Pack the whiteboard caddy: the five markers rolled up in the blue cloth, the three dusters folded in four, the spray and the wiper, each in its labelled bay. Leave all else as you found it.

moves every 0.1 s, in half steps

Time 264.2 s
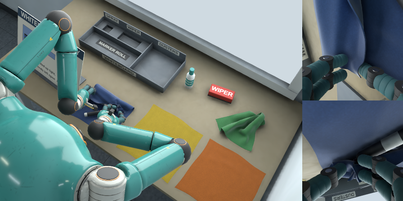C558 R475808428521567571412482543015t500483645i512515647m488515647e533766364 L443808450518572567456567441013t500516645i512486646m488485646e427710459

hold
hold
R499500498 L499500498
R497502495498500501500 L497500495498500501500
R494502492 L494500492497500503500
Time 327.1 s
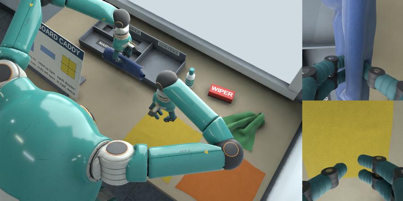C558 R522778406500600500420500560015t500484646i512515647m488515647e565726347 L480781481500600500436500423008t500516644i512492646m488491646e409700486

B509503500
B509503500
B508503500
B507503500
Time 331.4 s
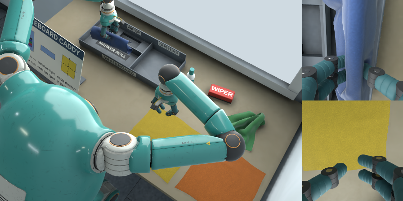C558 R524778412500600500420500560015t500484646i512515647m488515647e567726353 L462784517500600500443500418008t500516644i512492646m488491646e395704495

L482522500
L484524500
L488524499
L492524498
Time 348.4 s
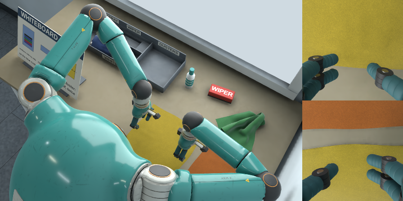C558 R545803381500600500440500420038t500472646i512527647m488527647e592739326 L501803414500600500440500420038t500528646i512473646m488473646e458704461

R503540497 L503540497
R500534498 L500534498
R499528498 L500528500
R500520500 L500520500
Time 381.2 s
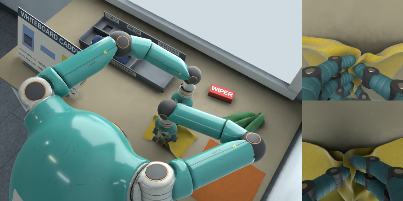C558 R525804396501600502414500552000t500490644i512506645m488505646e586734356 L535802415478590463586500449000t500510644i512496646m488496645e481718445

R497462503502488499500 L503462511507486498500
R497458505502488499500 L502460515507488498500
R499458506502488499500 L499460514505490497500
R501454511504488499500m500481490 L498456518505488497500
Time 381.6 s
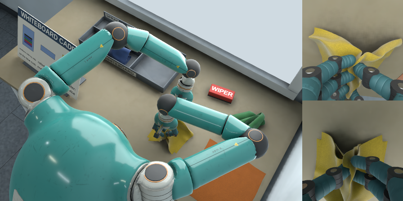C558 R525795398502600505410500544000t500490644i512506645m488505646e586729356 L535794417483592466590500457000t500509644i512496646m488496645e477709447

R503450513504488499500 L497454522505488497500
R502446515505488497500 L495452521505488497500
R502446517503490497500 L495452521504490499500
R502454515502492499500e498464501 L495458521504492499500
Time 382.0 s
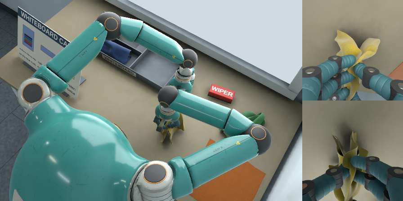C558 R526783401503600509407500536000t500490644i512506644m488505646e586722357 L534783421488594468594500465000t500509644i512496646m488496645e472701449

R503466511502494500500 L496470516504494499500
R503482505502496500500 L500484508
L501494504500498500500
hold
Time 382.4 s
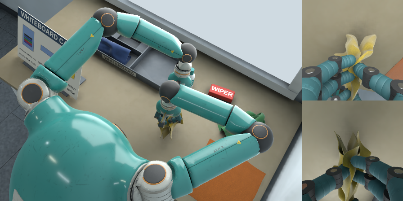C558 R526779403503599510405500532000t500490644i512506644m488505646e586718356 L533779423489594469595500467000t500509644i512496646m488496645e470698449

hold
hold
hold
hold
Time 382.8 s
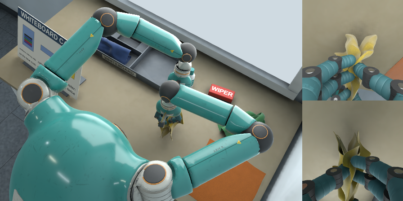C558 R526779403503599510405500532000t500490644i512506644m488505646e586718356 L533779423489594469595500468000t500509644i512496646m488496645e470698450

hold
hold
hold
hold
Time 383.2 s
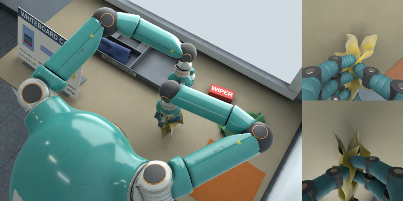C558 R526779403503599510405500532000t500490644i512506644m488505646e586718356 L533779423489594469595500468000t500509644i512496646m488496645e470698450

hold
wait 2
R497496505500492498500 L491498510502492500500
R493492511500484498500 L483494518504484499500
R491486520502478499500 L474488529505478497500
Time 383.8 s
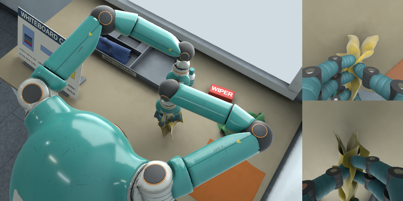C558 R526778404503599510404500527000t500490644i512506644m488505646e585718357 L531778425491595469596500473000t500509644i512496646m488496645e468696451

R491482529503472497500 L467484535505472497500
R489482536503468497500 L465482541505468497500e448462518
R490482541503466497500 L466484545505466497500
R493484544505466497500 L468484548505466497500
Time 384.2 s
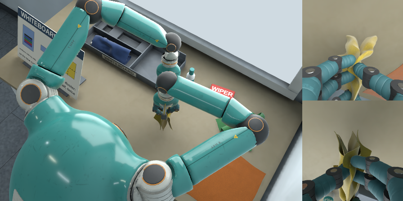C558 R524774411503599513400502504000t500490644i512506644m488505646e583716362 L524774433501596472600498495000t500509644i512496646m488497645e456688455

R492486548505466497500 L467486550507466498500
R493488552505466497500 L469488552507466498500
R495488554505466497500 L471490552505468497500
R494490556503468497500 L470492554505468497500
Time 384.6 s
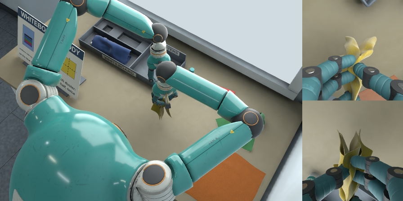C558 R522772422501599517402504479000t500490644i512506644m488505646e579717367 L518772443510597476598495520000t500509644i512496646m488497645e445683458

R494492558503468495500 L472492557507466498500
R495496561506466493500 L472494557507468498500
R495498563506468493500 L472496557505468495500e452496511
R493498570507470489500 L469500560506470491500e442506517
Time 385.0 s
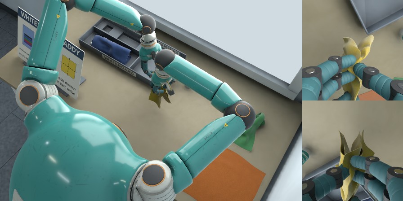C558 R521770436500598520411509456000t500490644i512506644m488505646e574717374 L512770455518597484590491543000t500509644i512496646m488497645e435681460

R492498582510470486500 L468500570509470488500e433514521
R492498591510470486500 L469500577510470486500e434516519
R495498596510470486500 L472500580510472486500e438522518
R500498599510472484500 L477502579510472486500
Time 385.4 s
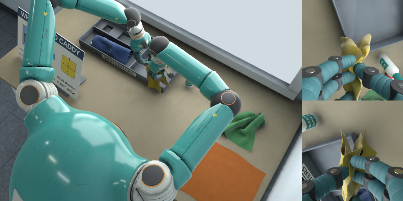C558 R519770455505596526424521438000t500490644i512506644m488505646e564717384 L506770472530595495577479561000t500509644i512496646m488497645e421684464

R504500594510472484500 L483502578509472488500
R511500587510470484500 L492500572510472486500e471516507
R520500579512474484500 L502500566510472486500e480516507
R524502572514482485500 L509502562512480486500
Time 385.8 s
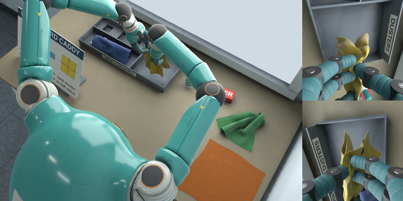C558 R521770475509594534441533426000t500490644i512506644m488505646e554717392 L504770488540591509559467573000t500509644i512497646m488497645e414688465

R527506564516490483500 L519506558514488485500
R531510559518494484500 L525512556516492483500
R532512555518496486500 L528514554516496485500e512524511
R528512544515498487500 L524512545514498487500e510524511
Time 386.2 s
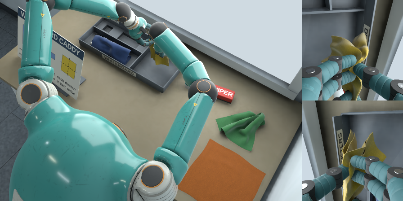C558 R527772488517588545450547427000t500490644i512505644m488505646e549719395 L509771501549585521550453573000t500509644i512497646m488497645e416691467

R521508530511498490500 L519512531511496490500e511516507
R513504515 L511506515507498496500e510506502
hold
R504500499502500499500
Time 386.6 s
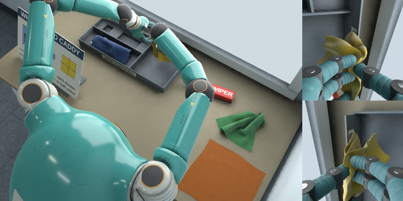C558 R530773492520585549453552429000t500490644i512505644m488505646e547721396 L511773505552581526547447571000t500509644i512497646m488497645e418693468

L500500500
hold
hold
hold
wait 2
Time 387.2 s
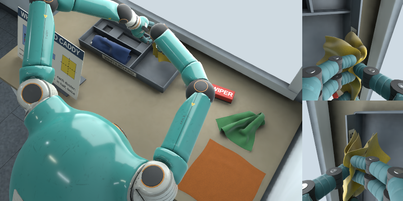C558 R530773492520584550453553429000t500490644i512505644m488505646e548721396 L512773505552581526547447571000t500509644i512497646m488497645e418693468

R506510501502500499500 L500510500502500499500
R506520501507500498500e507504498 L502520500507500498500e501510504
R506530501510500494500 L502532500509498496500e502522509
R505534503512500493500 L503536503510498494500e504520507
